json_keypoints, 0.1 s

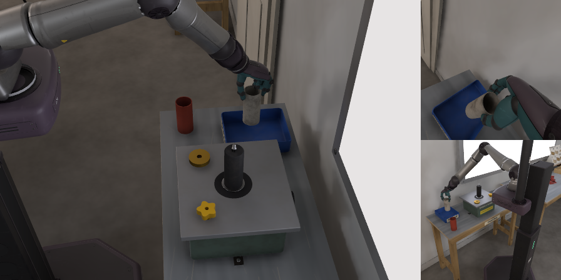R 665 170 185, 0 -1 -100, 96 27 0, 45, tips 15 16 124, 24 76 126, 6 77 125, -10 43 56, -22 42 51. Camera 338 -938 1098, 13 71 -69, 98 -19 -1
{"arm": {"points": [665.6, 171.3, 305.5, 633.9, 161.6, 185.6, 696.9, 178.9, 185.3], "thumb": [14.8, 16.3, 124.5], "index": [23.9, 76.4, 125.6], "middle": [6.4, 76.9, 125.3], "ring": [-10.5, 42.5, 55.9], "little": [-22.1, 41.8, 51.0]}}

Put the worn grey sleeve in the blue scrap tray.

{"arm": {"points": [667.3, 174.1, 298.1, 643.5, 166.2, 178.1, 692.0, 180.2, 178.1], "thumb": [15.2, 29.2, 122.9], "index": [22.6, 70.1, 125.0], "middle": [6.2, 70.4, 123.9], "ring": [-10.7, 42.7, 55.6], "little": [-21.6, 41.8, 50.9]}}
